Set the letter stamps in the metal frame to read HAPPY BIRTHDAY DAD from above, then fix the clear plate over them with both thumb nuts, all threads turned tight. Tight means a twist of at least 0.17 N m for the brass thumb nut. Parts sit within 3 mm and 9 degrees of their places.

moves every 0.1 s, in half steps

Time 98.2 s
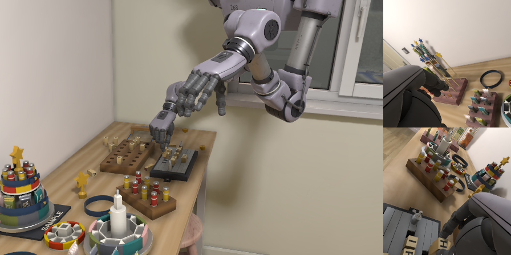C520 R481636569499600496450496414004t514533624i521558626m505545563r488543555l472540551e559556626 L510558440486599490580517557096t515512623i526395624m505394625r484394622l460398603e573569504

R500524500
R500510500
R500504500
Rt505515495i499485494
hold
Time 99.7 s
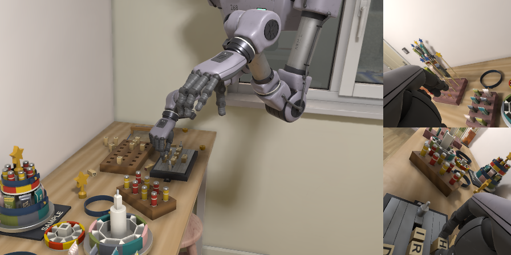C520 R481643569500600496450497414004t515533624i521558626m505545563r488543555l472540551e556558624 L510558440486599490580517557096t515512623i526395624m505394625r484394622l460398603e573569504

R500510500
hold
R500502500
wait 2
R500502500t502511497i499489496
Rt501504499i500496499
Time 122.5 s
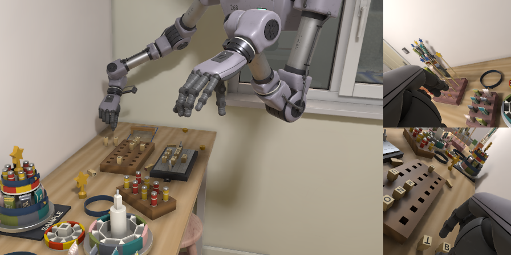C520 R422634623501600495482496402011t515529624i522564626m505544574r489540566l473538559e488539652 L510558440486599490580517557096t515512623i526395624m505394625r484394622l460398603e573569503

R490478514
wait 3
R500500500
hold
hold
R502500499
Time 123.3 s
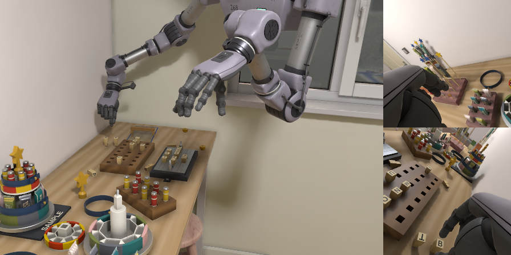C520 R421631625501600495482495402011t515529624i522564626m505544574r489540566l473538559e486537654 L510558440486599490580517557096t515512623i526395624m505394625r484394622l460398603e573569504

R506500494
R510500488
R512504483
R514510481
R512522481
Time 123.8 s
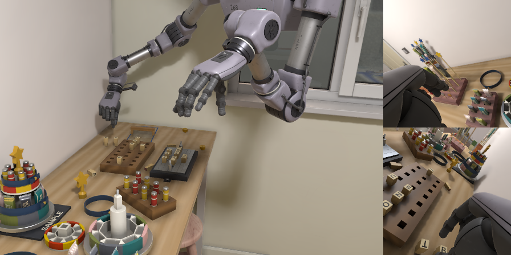C520 R423632622501600495482496402011t515529624i522564626m505544574r489540566l473538559e489538655 L510558440486599490580517557096t515512623i526395624m505394625r484394622l460398603e573569504

R509536486
R505538489
R504526495
R502514501
R500506500
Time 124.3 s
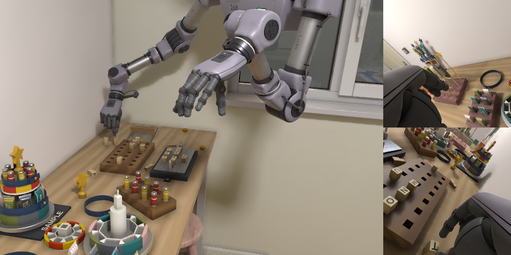C520 R425640619501600495482495402011t515529624i522564626m505544574r489540566l473538559e489544649 L510558440486599490580517557096t515512623i526395624m505394625r484394622l460398603e573569504

hold
hold
hold
R496492505
R493484510
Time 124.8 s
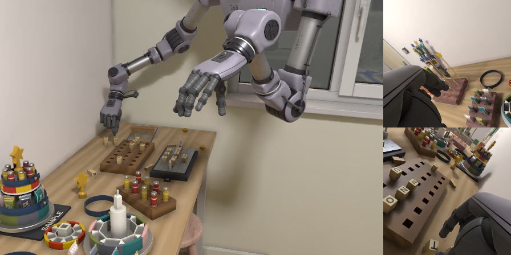C520 R424639620501600495482496402011t515529624i522564626m505544574r489540566l473538559e489543649 L510558440486599490580517557096t515512623i526395624m505394625r484394622l460398603e573569504

R485470521
R483460528
R484466524
R490478514
R497490503
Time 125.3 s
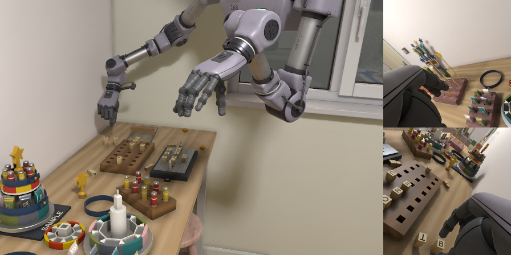C520 R421631625501600495482496402011t515529624i522564626m505544574r489540566l473538559e487537654 L510558440486599490580517557096t515512623i526395624m505394625r484394622l460398603e573569504

hold
hold
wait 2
R501500496
R507500492
R510502486
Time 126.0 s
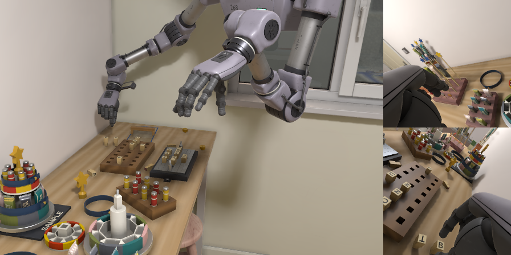C520 R421631624501600495482495402011t515529624i522564626m505544574r489540566l473538559e487537655 L510558440486599490580517557096t515512623i526395624m505394625r484394622l460398603e573569504

R512508483
R514516481
R512530483499502502500
R508540488
R505534491
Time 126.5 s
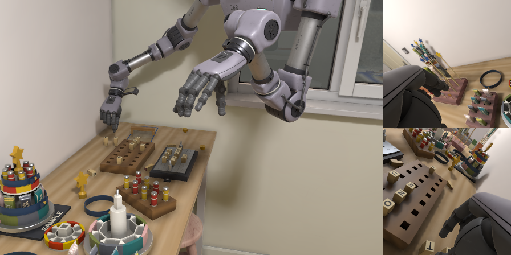C520 R424638620500600495481495402011t515529624i522564626m505544574r489540566l473538559e490542651 L510558440486599490580517557096t515512623i526395624m505394625r484394622l460398603e573569504

R501520498
hold
R500502500
hold
hold
R497494503
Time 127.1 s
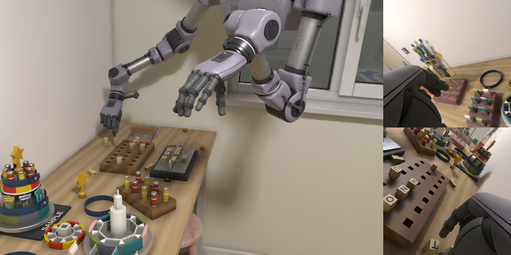C520 R424640619500600495481495402011t515529624i522564626m505544574r489540566l473538559e490544649 L510558440486599490580517557096t515512623i526395624m505394625r484394622l460398603e573569504

R493484510
R487470521
R484460526
R485466523
R490480514
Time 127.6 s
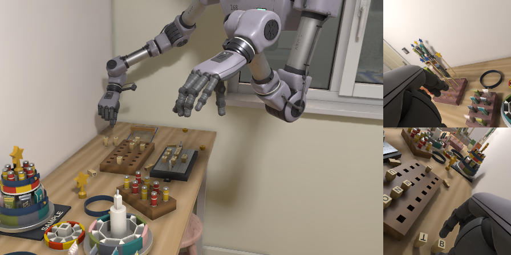C520 R421632625500600495481495402011t515529624i522564626m505544574r489540566l473538559e487537654 L510558440486599490580517557096t515512623i526395624m505394625r484394622l460398603e573569504

R496490505
hold
hold
R500502500
hold
hold
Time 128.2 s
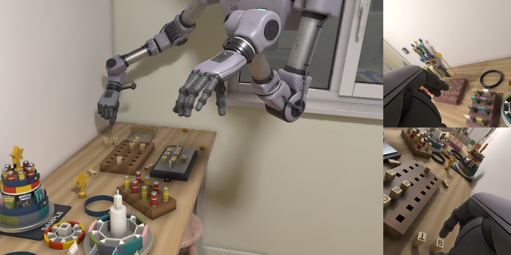C520 R421632625500600495481495402011t515529624i522564626m505544574r489540566l473538559e487537654 L510558440486599490580517557096t515512623i526395624m505394625r484394622l460398603e573569504

R501500498
R501500496
R504500493
R508500488
R511506485
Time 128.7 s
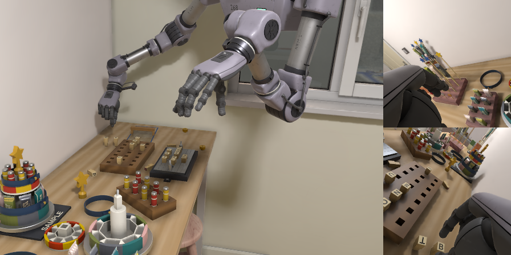C520 R422632623500600495481495402011t515529624i522564626m505544574r489540566l473538559e488537655 L510558440486599490580517557096t515512623i526395624m505394625r484394622l460398603e573569504

R511516485
R511530485
R509540486501500498500
R507534492
R504520495
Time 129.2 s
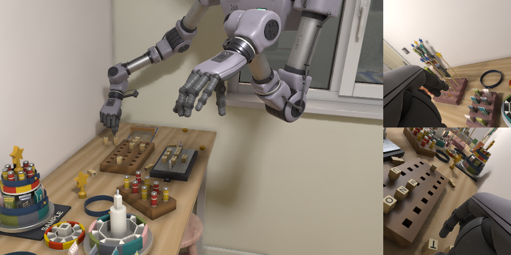C520 R424640620501600495481495402011t515529624i522564626m505544574r489540566l473538559e489543649 L510558440486599490580517557096t515512623i526395624m505394625r484394622l460398603e573569504

R501508498
R500504500
hold
hold
R502508494500498500500t500499500i500501500
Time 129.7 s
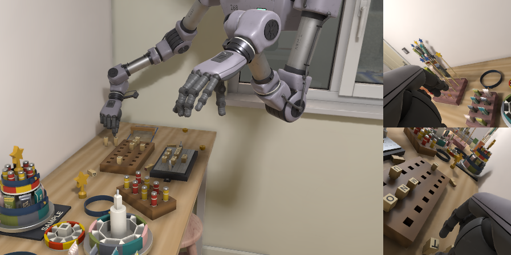C520 R424641620501600495481496402011t515529624i522564626m505544574r489540566l473538559e489544648 L510558440486599490580517557096t515512623i526395624m505394625r484394622l460398603e573569504

R505516489t500498500i500502500
R505520489
R504520495
R500516500
R500510500
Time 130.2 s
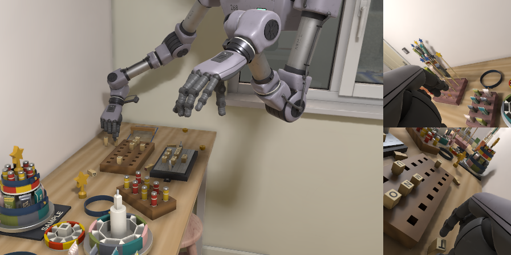C520 R425645618501600495482496402014t515527624i522566626m505544574r489540566l473538559e488547644 L510558440486599490580517557096t515512623i526395624m505394625r484394622l460398603e573569504

hold
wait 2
R500502500t500504500i499495500
R500504500t500505500i499494500
Rt500505500i499493499
R500502500t500504500i499493499
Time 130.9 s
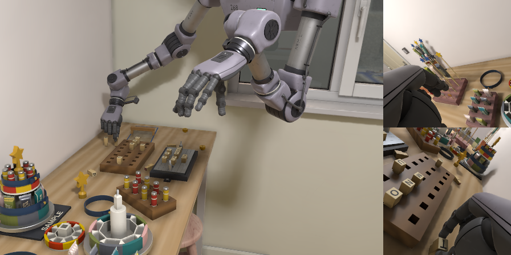C520 R425646618501600495482496402007t515531624i522561626m505544574r489540566l473538559e488548643 L510558440486599490580517557096t515512623i526395624m505394625r484394622l460398603e573569504

Rt500504500i499494500
R500498500t501503499i500496499
R500492500t501509497i499492496m500500497r500500498l500500498
R500484500t502514495i499487494r500500497
R499464502m500500497l500500497
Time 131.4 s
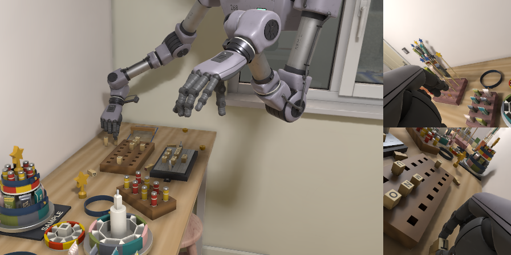C520 R425644618501600495482496402004t514532624i521558625m505544572r489540564l473538558e489547645 L510558440486599490580517557096t515512623i526395624m505394625r484394622l460398603e573569504

R500444500499498502500t502514496i499487495m500500497r500500497
R505432497499494502500t503513496i499486495m500500497r500500497l500500498
R518434489498488499500m500500497l500500498
R542452471499476498500m500500497r500500497l500500498
R568474454500466500500
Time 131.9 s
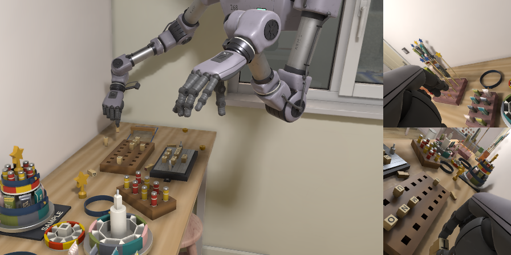C520 R430629615501600496492496400004t514533624i521558625m505544568r489540560l473538555e492535659 L510558440486599490580517557096t515512623i526395624m505394625r484394622l460398603e573569503

R590490440500460500500m500500497r500501497l500501498
R600498434500456500500
R603500429498454499500m500500497r500501498l500501498
R603502431499456498500
R602502433501458498500
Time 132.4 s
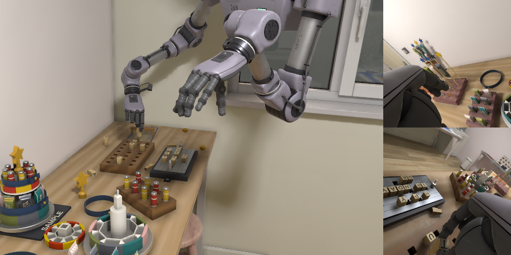C520 R456627598502600496532496405004t514533624i521558625m505544564r488541557l473539552e503540659 L510558440486599490580517557096t515512623i526395624m505394625r484394622l460398603e573569504

R603500429500456500500m500501499r500501499l500501499
R603500431500456500500
R600500432500456500500
R593500436501458498500
R580502445501458498500
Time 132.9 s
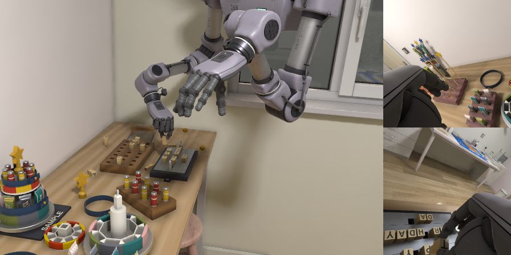C520 R484627579503600498567496426004t514533624i521558625m505545563r488542556l472540551e526557641 L511558440486599490580517557096t515512623i526395624m505394625r484394622l460398603e573569504

R556510461501458498500
R530520478502462501500
R511538491502472501500
R503548497501484498500
R499540502
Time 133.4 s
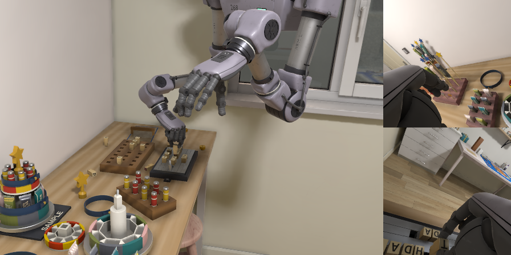C520 R492635574504600499586496449004t514533624i521558625m505545563r488542556l472540551e534566620 L510558440486599490580517557096t515512623i526395624m505394625r484394622l460398603e573569504

R500524500500498500500
R500510500
R500504500t505513496r500501500
hold
hold
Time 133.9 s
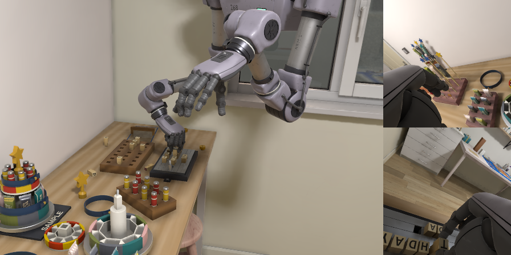C520 R492638574504600499587496450004t515533624i521558625m505545563r488543556l472540551e534566619 L510558440486599490580517557096t515512623i526395624m505394625r484394622l460398603e573569504

hold
R499502502498502501500
R499508502497504503500
R499510504497502503500t502513496
R499512502
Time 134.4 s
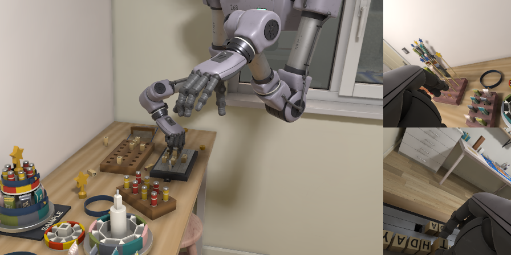C520 R492640574502600497586497449004t516533624i521558625m505545563r488543556l472540551e534566620 L510558440486599490580517557096t515512623i526395624m505394625r484394622l460398603e573569504

R500512500
R501512498
R500510500499500502500
R499510502
R499512502
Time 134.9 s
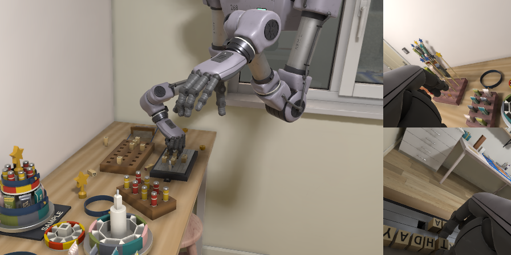C520 R492643574502600497586497449004t515533624i521558625m505545563r488543556l472540551e534566619 L511558440486599490580517557096t515512623i526395624m505394625r484394622l460398603e573569504

R498510499
R498506499
hold
hold
hold
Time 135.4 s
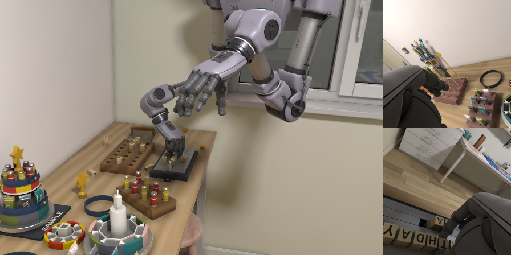C520 R492644574502600497586497449004t515533624i521558625m505545563r488543556l472540551e534566619 L511558440486599490580517557096t515512623i526395624m505394625r484394622l460398603e573569504

Rt501507498i499493497
R500502500t500501500i500499500
Rt500499500i500501500
R500498500
R500492500t501499500i500500499
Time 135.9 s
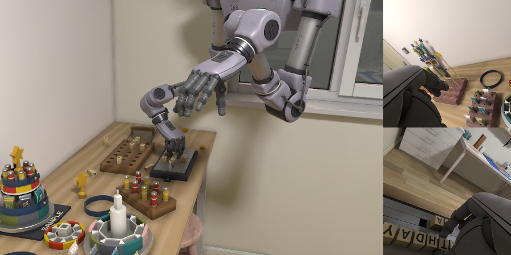C520 R492644574501600497586497449007t514531624i522560626m505545563r488543556l472540551e534566619 L510558440486599490580517557096t515512623i526395624m505394625r484394622l460398603e573569504

R500484500t500499500i500501500
R500464500500502500500t500497500i500502500
R495448503500504500500i500502500
R482452511500512500500t500498500i500503500m500499502r500499502l500499502
R464466520498522499500t501500500m500499506r500499505l500499504
